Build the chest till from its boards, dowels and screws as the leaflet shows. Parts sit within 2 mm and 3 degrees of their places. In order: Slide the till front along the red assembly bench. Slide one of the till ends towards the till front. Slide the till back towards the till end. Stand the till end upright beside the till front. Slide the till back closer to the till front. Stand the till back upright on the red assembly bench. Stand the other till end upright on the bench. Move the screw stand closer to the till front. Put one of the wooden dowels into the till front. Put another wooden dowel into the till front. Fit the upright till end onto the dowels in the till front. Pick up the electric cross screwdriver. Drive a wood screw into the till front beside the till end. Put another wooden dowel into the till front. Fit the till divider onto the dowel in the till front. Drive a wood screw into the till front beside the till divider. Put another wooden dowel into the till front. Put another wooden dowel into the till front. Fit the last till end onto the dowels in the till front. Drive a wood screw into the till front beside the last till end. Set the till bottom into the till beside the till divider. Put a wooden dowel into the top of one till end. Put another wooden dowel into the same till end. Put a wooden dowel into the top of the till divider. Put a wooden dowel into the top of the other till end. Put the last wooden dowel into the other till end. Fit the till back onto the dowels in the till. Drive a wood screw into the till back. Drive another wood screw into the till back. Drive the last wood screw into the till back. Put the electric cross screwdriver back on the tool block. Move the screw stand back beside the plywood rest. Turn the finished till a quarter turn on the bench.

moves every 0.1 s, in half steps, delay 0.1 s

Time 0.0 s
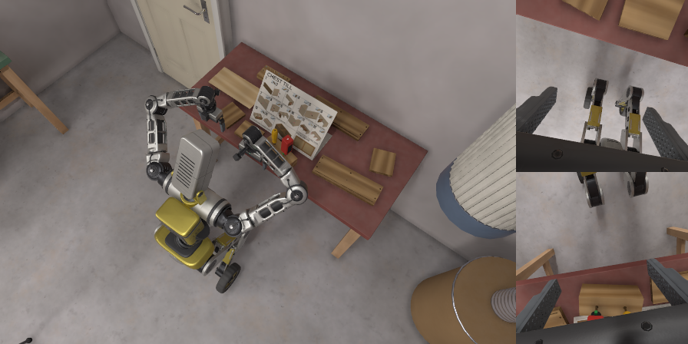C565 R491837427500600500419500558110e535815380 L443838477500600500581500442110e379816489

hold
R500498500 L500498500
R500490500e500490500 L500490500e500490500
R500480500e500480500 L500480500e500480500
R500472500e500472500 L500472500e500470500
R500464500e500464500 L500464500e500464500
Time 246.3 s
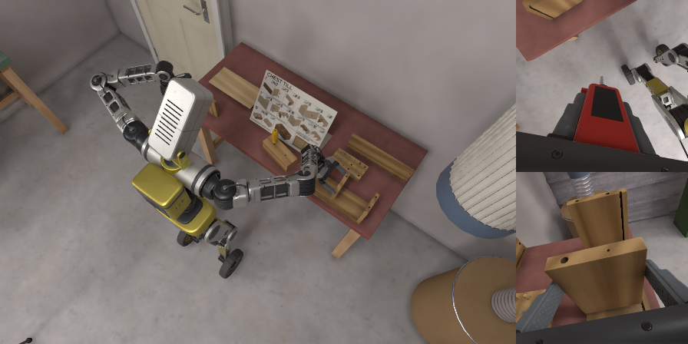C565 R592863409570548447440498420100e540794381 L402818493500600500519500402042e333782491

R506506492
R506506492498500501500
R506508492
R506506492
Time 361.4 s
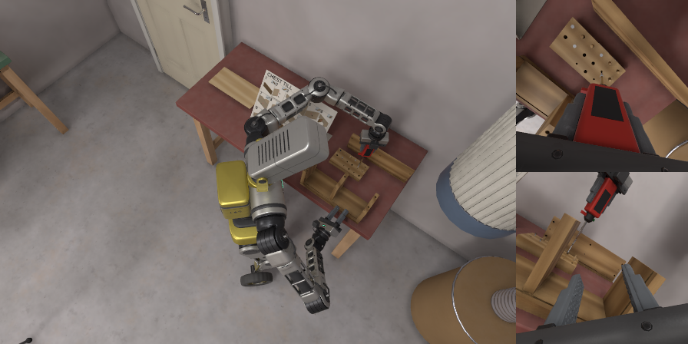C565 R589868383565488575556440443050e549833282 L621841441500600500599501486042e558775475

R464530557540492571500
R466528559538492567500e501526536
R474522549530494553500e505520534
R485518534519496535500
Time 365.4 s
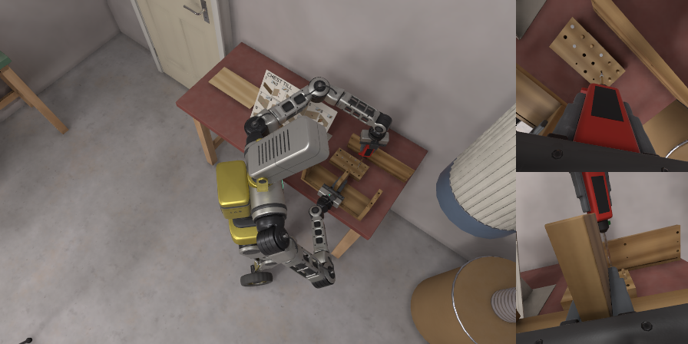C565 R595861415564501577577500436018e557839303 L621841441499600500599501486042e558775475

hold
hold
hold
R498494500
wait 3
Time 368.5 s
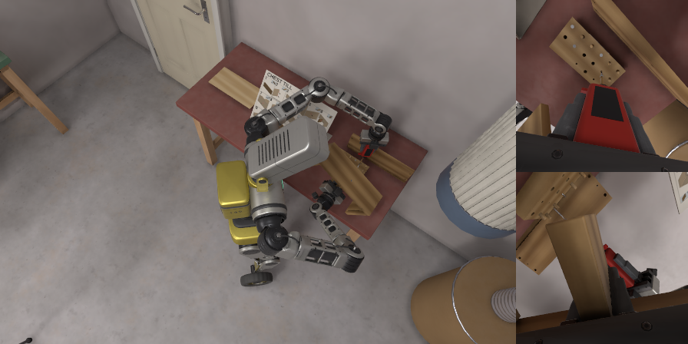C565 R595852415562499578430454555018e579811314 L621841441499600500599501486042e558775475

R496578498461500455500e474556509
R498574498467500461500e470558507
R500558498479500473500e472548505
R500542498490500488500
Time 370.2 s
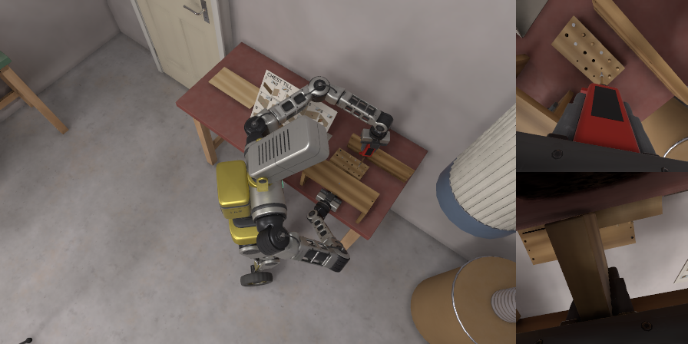C565 R595874415562499578422501562018e570828317 L621836439500600500599500485042e558773474

L499386456e505448464
L499384454e505446456
L500392446e508452448
L500410434e512460440
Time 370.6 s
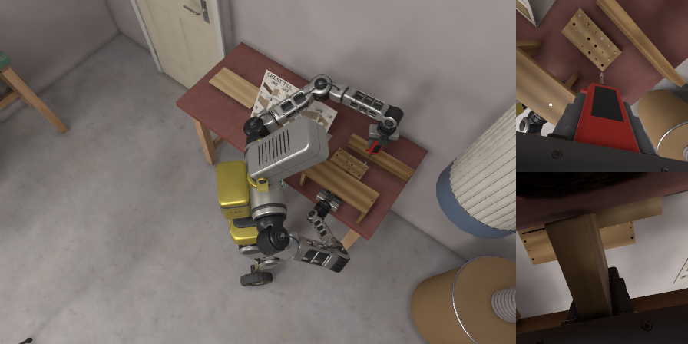C565 R595874415562500578422501562018e570829317 L621809429500600500599501486042e559760464

L501440416e516472428
L501468398e521486419
L504488384e521498409
L504500382e517504400
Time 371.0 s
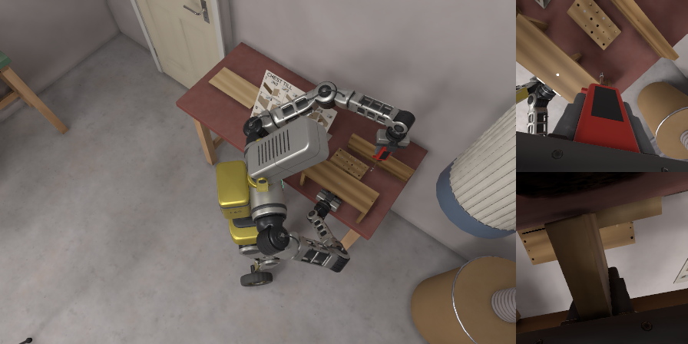C565 R595874415562499578422501562018e570829317 L621798412499600500599501486042e562756451

L501522396e515516414
L501538416e512524434
L502540448e509522460
L501532472e507516480
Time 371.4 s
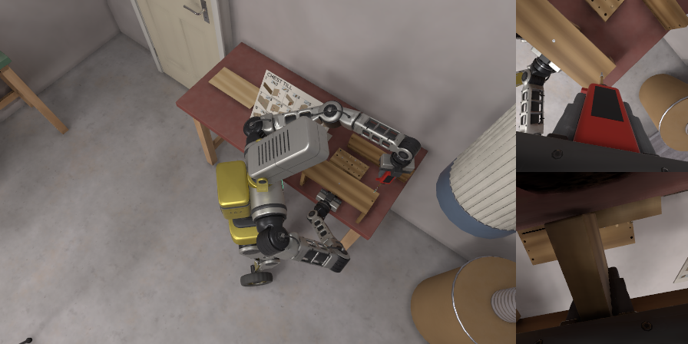C565 R595874415562499578422501562018e570829317 L622804387499600501599501485042e566761431

L500518488e504508492
Le500500500
hold
hold
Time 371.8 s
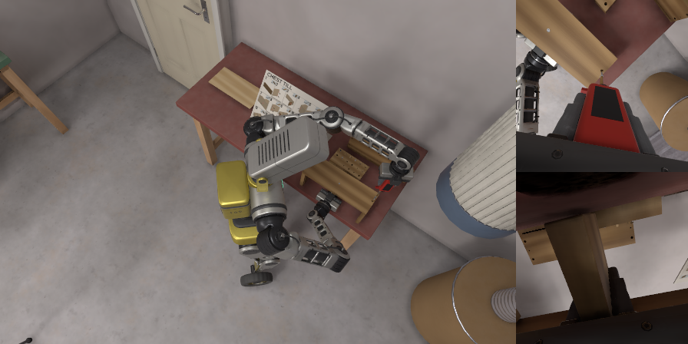C565 R595874415562500578422501562018e570829317 L622808385499600500599501486042e566762430

L500498500
hold
L498504500
L498508500
L498514502
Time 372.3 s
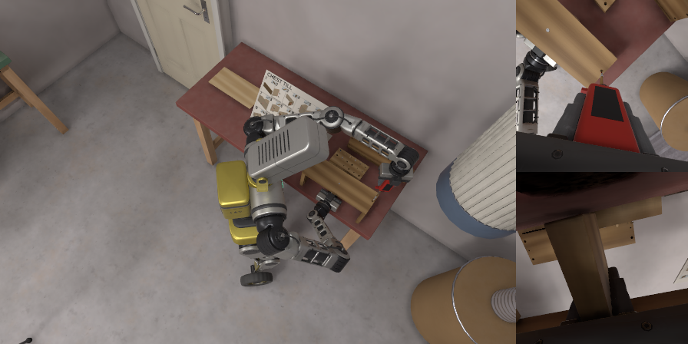C565 R595874415562500578422501562018e570829317 L623809385500600500599501485042e566762430

L498516502
L498516502
L498514500
L500510500
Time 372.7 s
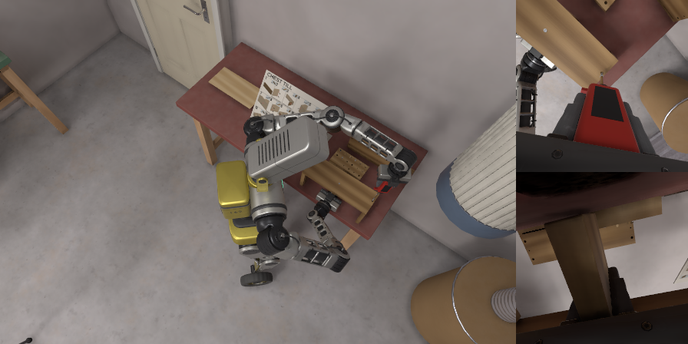C565 R595874415562500578422501562018e570829317 L622813385500600500599501486042e567764432

L500506500
L498502500
hold
hold
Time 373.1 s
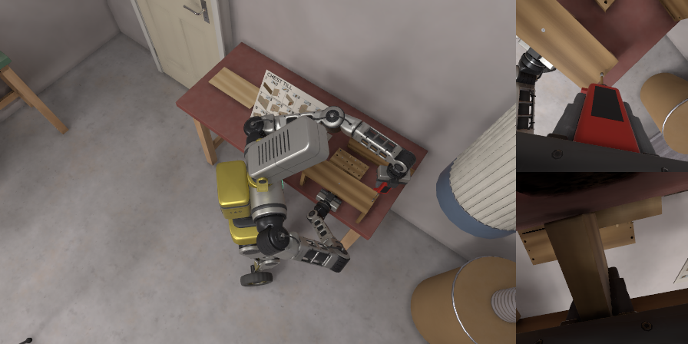C565 R595874415562500578422501562018e570829317 L622815385499600500599501485042e567765432

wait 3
L498496500
hold
L498496500
hold
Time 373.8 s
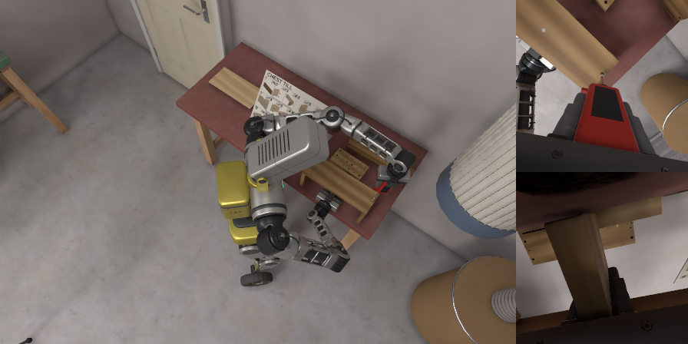C565 R595874415562500578422501562018e570829317 L622815385500600500599501486042e567764432

hold
hold
L498500500
L498506500
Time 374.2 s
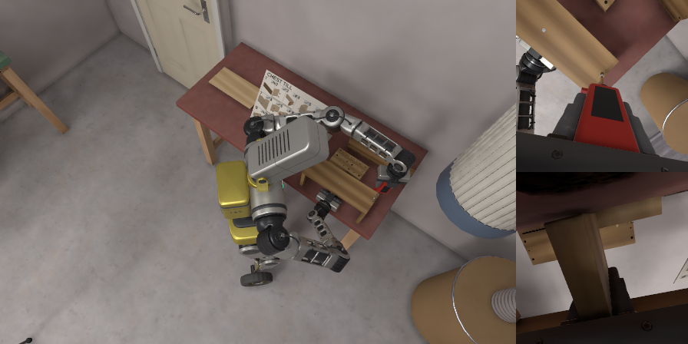C565 R595874415562500578422501562018e570829317 L622814385500600500599500486042e567764432

L500510500
L500510500
L498510498
L498512500
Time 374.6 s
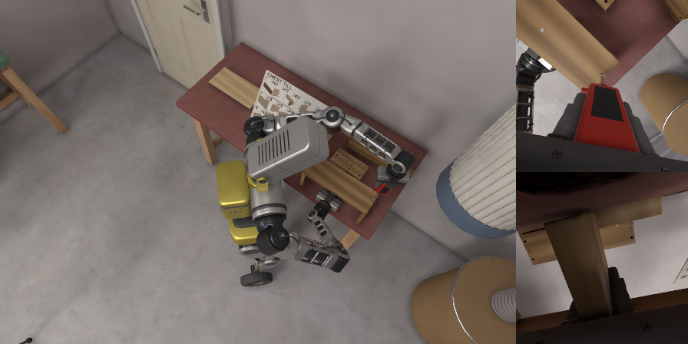C565 R595874415562500578422501562018e570829317 L622817385499600500599501486042e568765433

L498512500
L498512500
L498514500500500502500
L498520500
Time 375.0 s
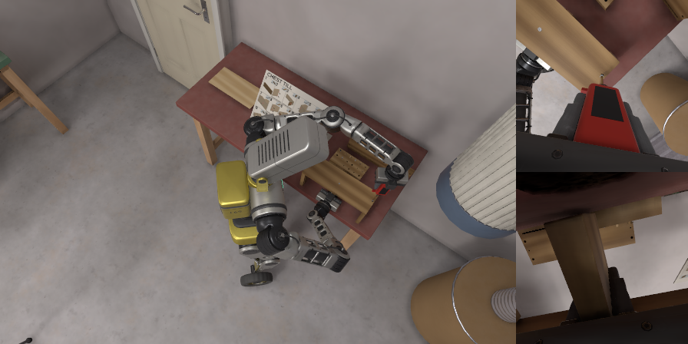C565 R595874415562500578422501562018e570828317 L622819385500600500599500486042e568767434

L498524500
L498528500
L498532500
hold
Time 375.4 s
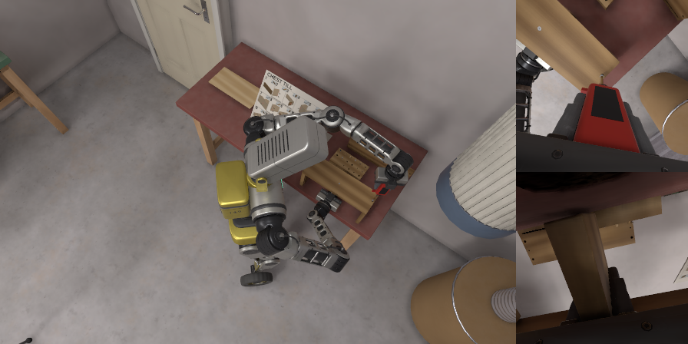C565 R595874415562500578422501562018e570828317 L622819385500600499599500486042e568767434

L498534498
hold
hold
hold
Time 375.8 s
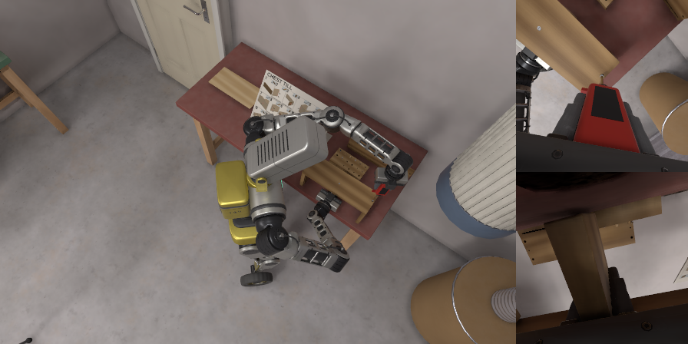C565 R595874415562500578422501562018e570828317 L622819385500600499599500487042e568767434

L498534500
hold
hold
hold
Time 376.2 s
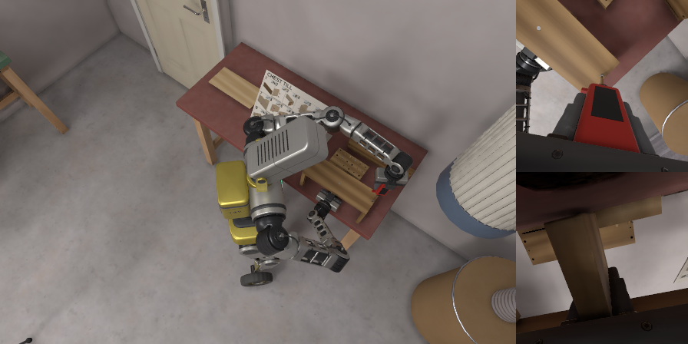C565 R595874415562500578422501562018e570828317 L622820385500600499599500487042e568767434

L498534500
hold
hold
L498534498
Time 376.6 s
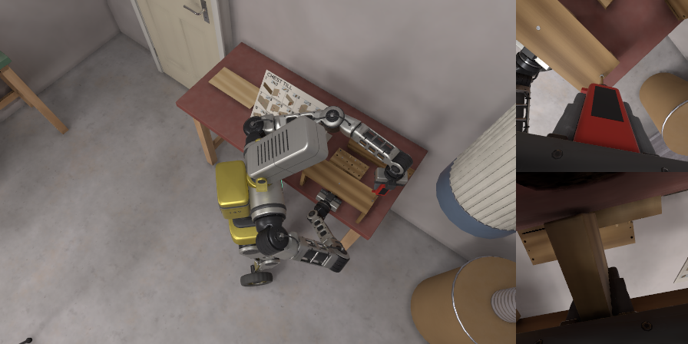C565 R595874415562500578422501562018e570828317 L622820385500600499599500487042e568767434

hold
L498534500
L498534500
hold
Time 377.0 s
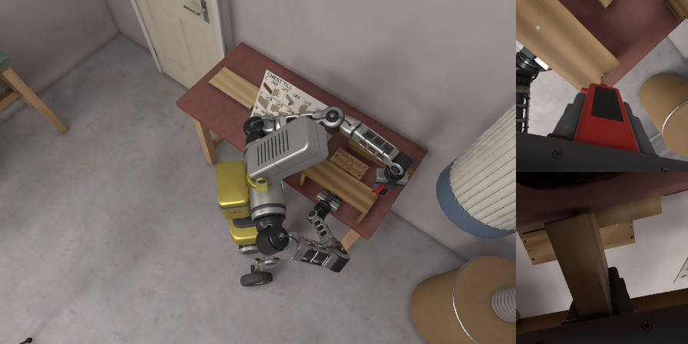C565 R595874415562500578422501562018e570828317 L622820385500600499599500487042e568768434

hold
L498534500
L498534500
L498534500
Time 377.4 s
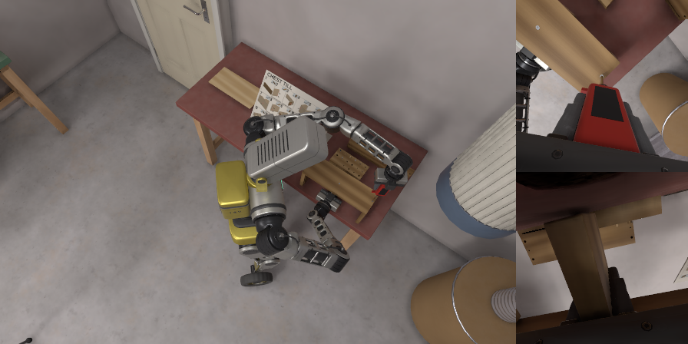C565 R595874415562500578422501562018e570828317 L622821385500600499599500487042e568768434

L498534500
L498534500
L498534500
L498534500
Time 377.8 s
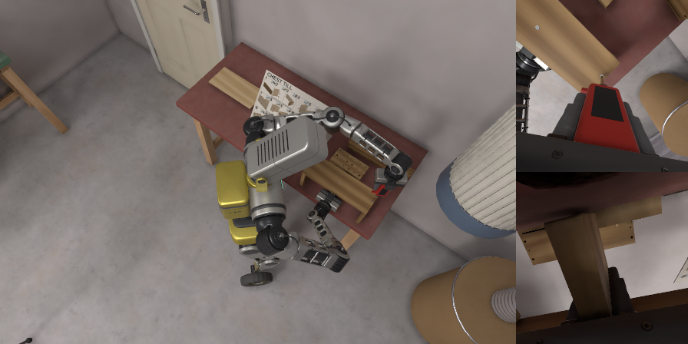C565 R595874415562500578422501562018e570828317 L622821385500600499599500487042e568768434

L496534500
L496536500
hold
hold
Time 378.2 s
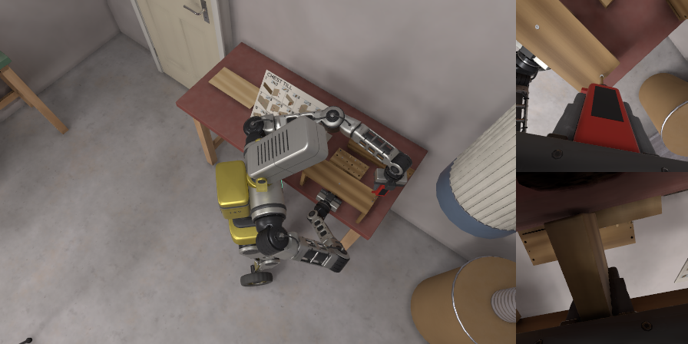C565 R595874415562500578422500562018e570828317 L622821385501600499599499488042e568768434

hold
L496534500
L496534500
L496536500
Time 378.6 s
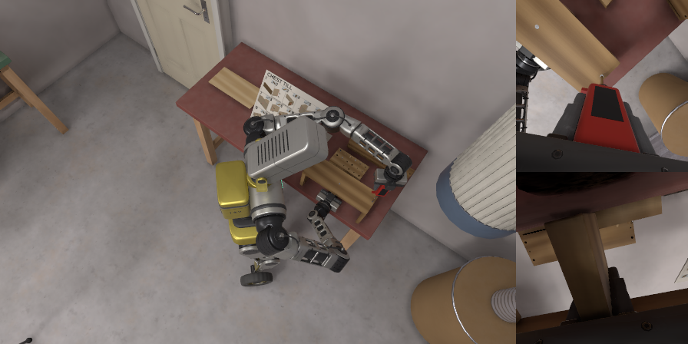C565 R595874415562500578422500562018e570829317 L623822385501600499599499488042e568768434

hold
hold
hold
L496536500
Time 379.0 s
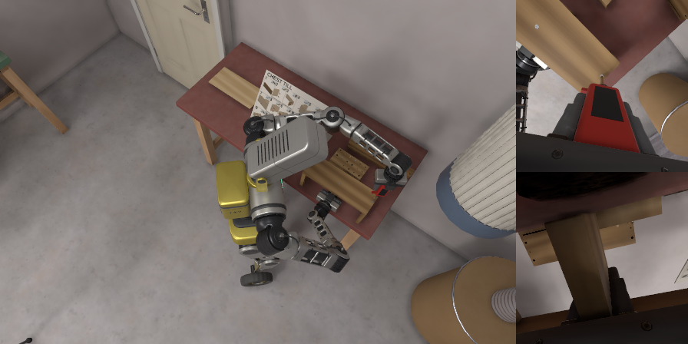C565 R595874415562500578422500562018e570829317 L623822385501600499599499488042e568768434

hold
hold
hold
hold
